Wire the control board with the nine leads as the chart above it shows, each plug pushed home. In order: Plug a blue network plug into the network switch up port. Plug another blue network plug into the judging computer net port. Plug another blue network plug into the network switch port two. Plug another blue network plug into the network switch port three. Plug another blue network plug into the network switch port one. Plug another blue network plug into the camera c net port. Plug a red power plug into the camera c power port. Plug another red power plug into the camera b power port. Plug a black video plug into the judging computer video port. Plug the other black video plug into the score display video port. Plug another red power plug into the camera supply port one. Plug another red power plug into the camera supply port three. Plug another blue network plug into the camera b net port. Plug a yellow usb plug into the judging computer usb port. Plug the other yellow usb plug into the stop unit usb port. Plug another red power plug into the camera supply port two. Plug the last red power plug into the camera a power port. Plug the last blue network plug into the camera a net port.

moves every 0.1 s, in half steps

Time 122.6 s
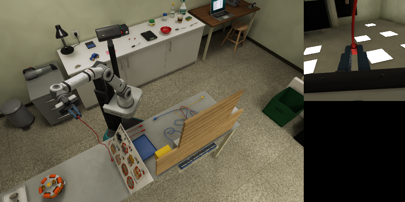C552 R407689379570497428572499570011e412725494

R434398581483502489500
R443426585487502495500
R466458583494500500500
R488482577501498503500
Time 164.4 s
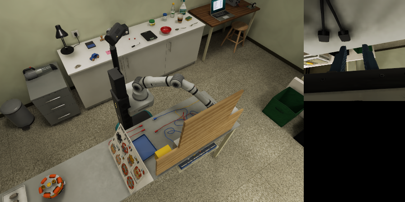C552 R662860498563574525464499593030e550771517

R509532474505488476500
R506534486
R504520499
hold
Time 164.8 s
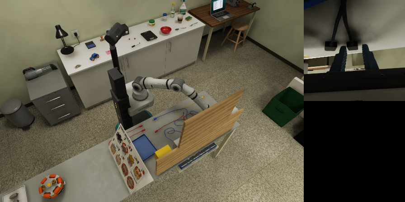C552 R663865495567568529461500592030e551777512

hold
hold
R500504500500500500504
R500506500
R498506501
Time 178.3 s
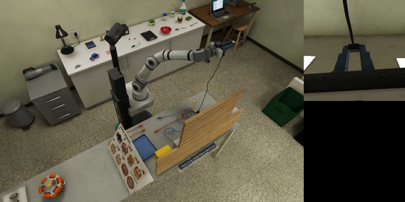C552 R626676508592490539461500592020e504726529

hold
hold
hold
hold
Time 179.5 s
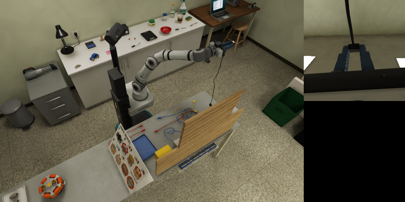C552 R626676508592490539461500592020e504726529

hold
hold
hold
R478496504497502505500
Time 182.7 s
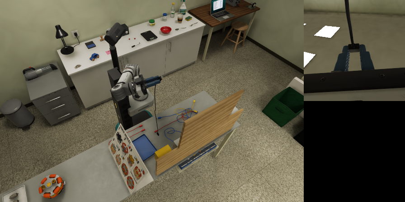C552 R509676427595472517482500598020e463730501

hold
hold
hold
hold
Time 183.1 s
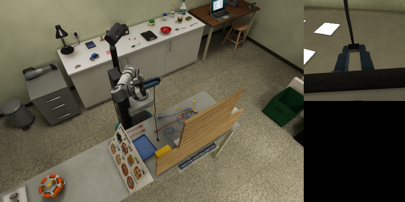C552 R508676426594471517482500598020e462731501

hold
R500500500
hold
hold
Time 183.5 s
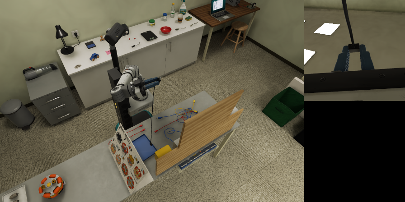C552 R508676426594471517482500598020e462731500

hold
hold
hold
hold
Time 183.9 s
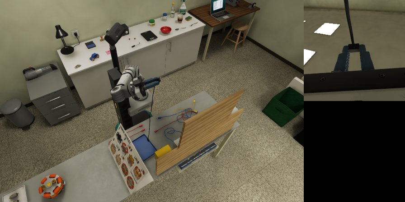C552 R508676426594471517482500598020e462731500

R506520500498500509500
R513546500497502518500
R520580505496502528500
R528602510496504535500
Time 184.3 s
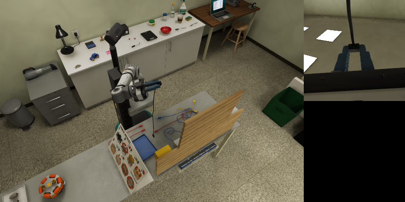C552 R510685426597481516483500599020e463730503

R543618512497508540500
R559624516502516541500
R569624521503522539500
R571622529502526537500
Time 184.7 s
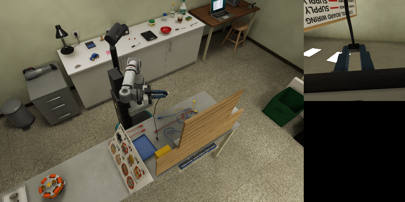C552 R521710429600506507494497600020e467723516

R560624534501526537500
R549628540502524537500
R536632537509522539500
R529638529519522542500
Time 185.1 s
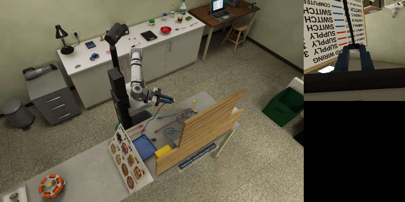C552 R532736436595531490512495599020e470718534

R524642518529524543500
R520644513533530542500
R515646508534536544500
R509646510530540545500
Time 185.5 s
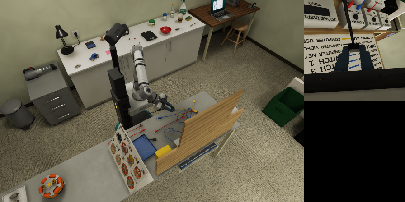C552 R536766439578560482536481591020e471717539

R505644509524546545500
R503640512512548542500
R511630516499548538500
R517618516488544531500
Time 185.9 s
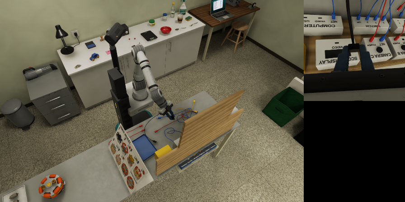C552 R538794441549581468568487572020e474717540

R520598498478536517500
R519584473474526505500
R509580445477520500500
R496586422480514497500
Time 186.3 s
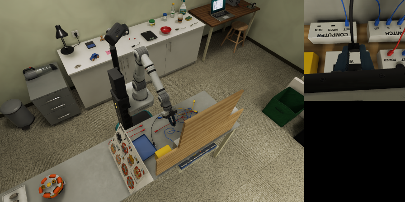C552 R541813437534578447582503557020e479719534

R481594408484510496500
R470600405488508495500
R468598413490506495500
R468598428493504492500
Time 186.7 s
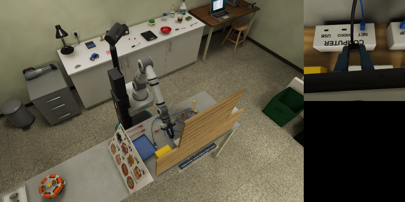C552 R538833419533572439585505552020e488726514

R473586445497502490500
R482568466499500490500
R491544482
R494520493499500496500
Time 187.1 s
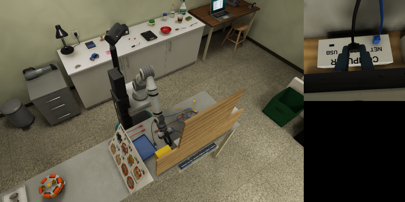C552 R534847411538569438585501552020e490734500

hold
hold
hold
R500500500
R501502498
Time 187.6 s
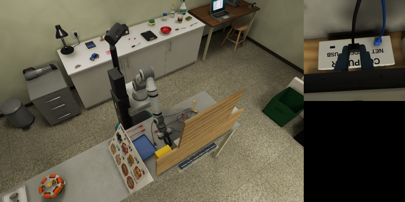C552 R534848411538568437585500552020e490734499

R507514488
R510528478
R513532473499498502500
R514524475
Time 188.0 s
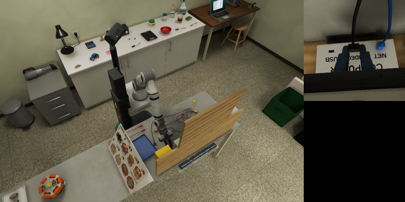C552 R536852408538568438585500552020e492738495

R511512482500500500500
R507504488
R505498490
R506498492
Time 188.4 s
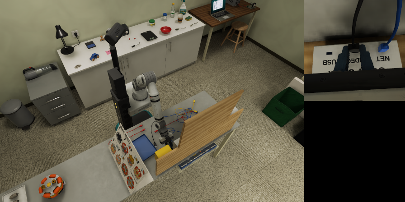C552 R538854404538568438585501553020e493740492

R506500492
R505500494
R504500493
R506500492
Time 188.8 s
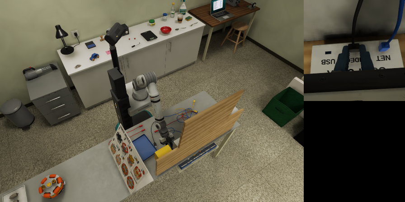C552 R538854403538568438585501553020e494741492

R504500493
hold
hold
R506500492
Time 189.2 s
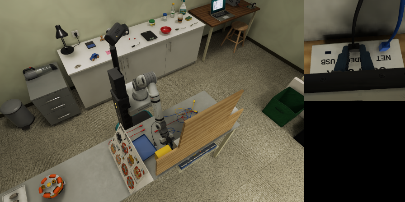C552 R539854403538569438585501553020e494741492

R509500487
R511500486
R509500487
R510500485
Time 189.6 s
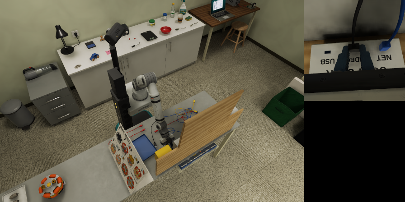C552 R539854402537569438585501553020e494741491

R510500485
hold
hold
R503500495
R500500500
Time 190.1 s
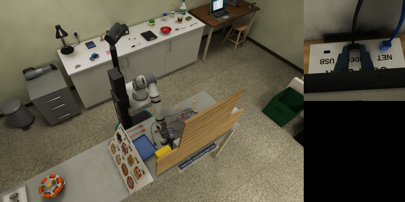C552 R539854401538569438585501553020e494741491

R499500502
R499500504
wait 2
R501500502
R500500500500500500514
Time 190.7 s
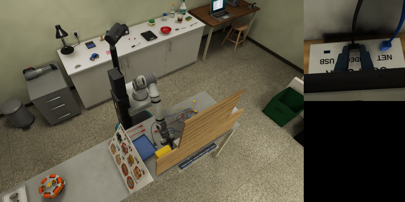C552 R539854401538568437585501553020e494741491

R502500499
hold
hold
R497498505
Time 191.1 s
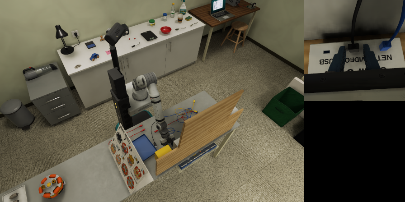C552 R540854401538568437585501552034e494741491

R485488521
R471476544500500500507
R453462566498502501500
R440458574498508501500
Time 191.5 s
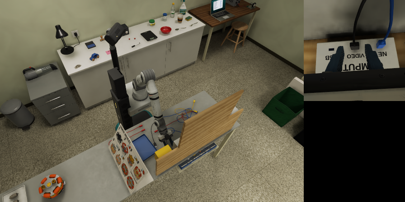C552 R534850409538568437585501552041e491736498

R439460549496520499500
R442466517496532499500
R446474499498538501500
R444480500501538502500
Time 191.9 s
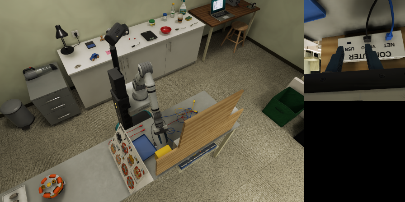C552 R522843415525566429594502535041e487729507

R445486510505536503500
R447492518507536502500
R450498529511536501500
R452508537515534500500
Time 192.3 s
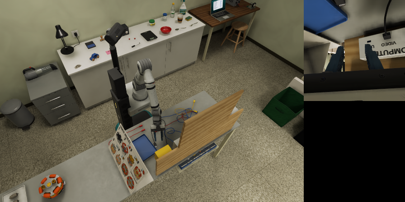C552 R512840419507569428599502511041e485726513

R461534537516530499500
R470558532516526499500
R487566519512516499500
R497552505
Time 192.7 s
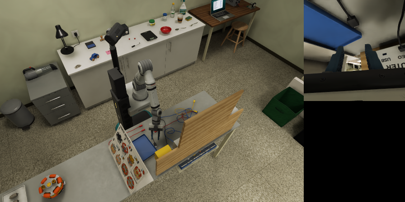C552 R506850425496576436600500494041e487728510

R502530499
hold
hold
hold
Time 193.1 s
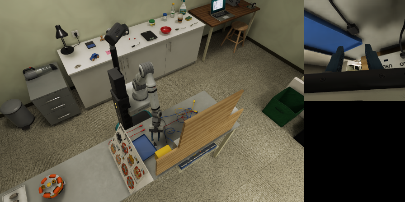C552 R506854425496577436600500493041e488730507

hold
hold
R499500498
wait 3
R501510496502486499460
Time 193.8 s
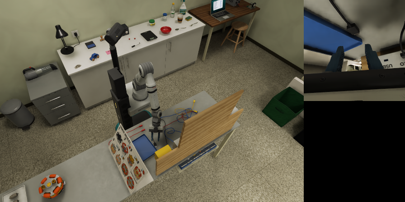C552 R506854424496577436600500494041e488730506

R503522491506472500500
R503528489508464500500
R503526491508464500500
R502524493508466500500
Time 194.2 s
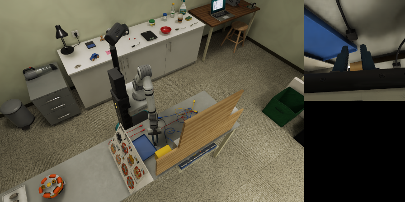C552 R506859422511580441598500518018e485732502

R504522493507466502500
R503520495504476501500
R502518499502488501500
R502514499
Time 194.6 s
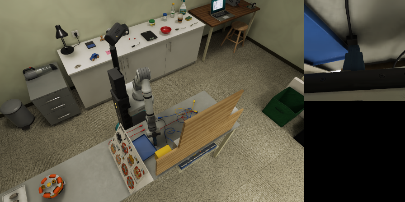C552 R506863421518582446595500531000e484734497

R502510499
R500508500
R500508500
hold
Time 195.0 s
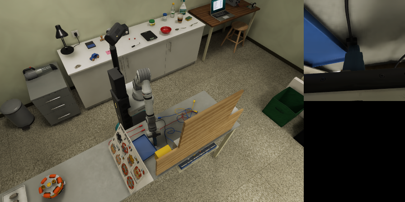C552 R507865421518582445595500532000e484735496

hold
hold
R502504501
R510504505
R520504511502500499500
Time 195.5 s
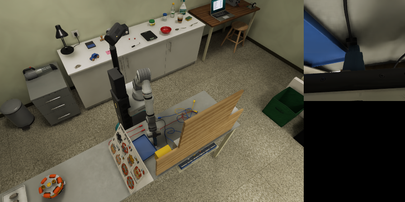C552 R508865422518582445595500531000e484735496

R527504513
R527504513
R527504513
R525504514
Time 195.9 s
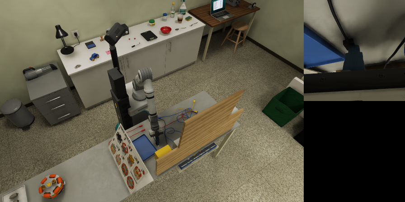C552 R513865424518582446595500532000e487735497

R517504509
R509502503500500500530
R504490499
R502474499
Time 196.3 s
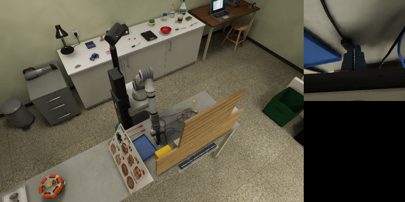C552 R514864425518582445595500531007e488734498

R500454500
R500446500
R500462500
hold
